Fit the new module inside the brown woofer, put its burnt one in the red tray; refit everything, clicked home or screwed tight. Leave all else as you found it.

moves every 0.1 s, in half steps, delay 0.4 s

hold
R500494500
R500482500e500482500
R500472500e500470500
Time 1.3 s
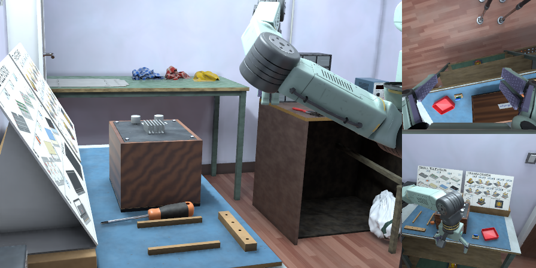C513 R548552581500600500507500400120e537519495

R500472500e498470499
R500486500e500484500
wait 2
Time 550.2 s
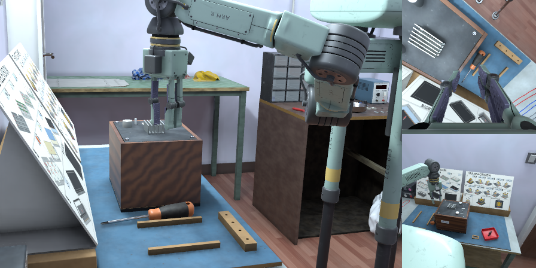C513 R483551510500600500582500443039e568513484

R434506588501430503500e417506543
R447508572501444503500e437510535
R464510549501460503500
R481506524499478502500
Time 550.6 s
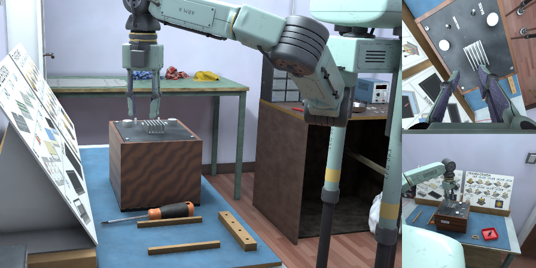C513 R469551530501600499600499492039e551510492

hold
R500500500502500501500
hold
hold
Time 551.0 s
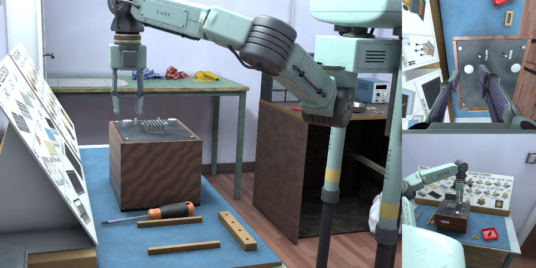C513 R459552543500600500596500529039e537510501

R503502499500508500500
R504508500500518500500
R503516499500524500500
R501526498502524501500
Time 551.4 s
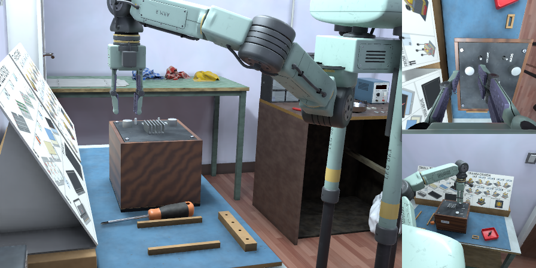C513 R459552544500600500595500530039e536510501

R501534498502514501500
R500538500500506500500
R500526500
hold
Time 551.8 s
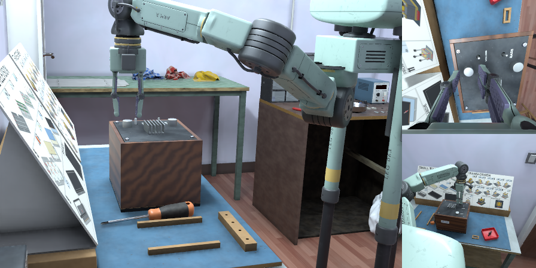C513 R459556544500600501599500516039e536513499

hold
hold
R500500500500500500461
hold
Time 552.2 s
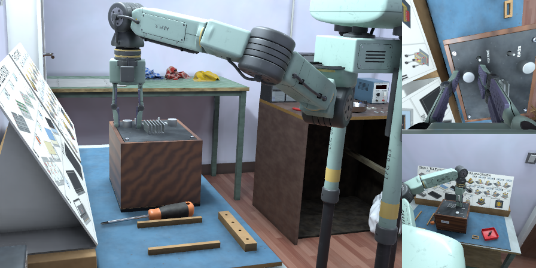C513 R459561544500600500599500513039e536515498

hold
hold
hold
hold
hold
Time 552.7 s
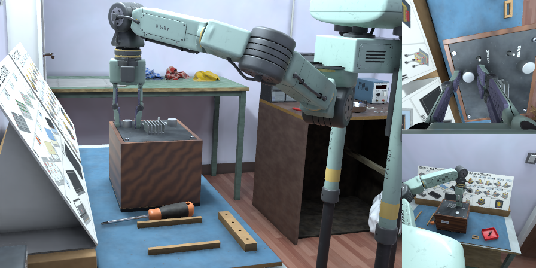C513 R459561543500600500599500513028e536515498

hold
hold
hold
R501478503500496500500
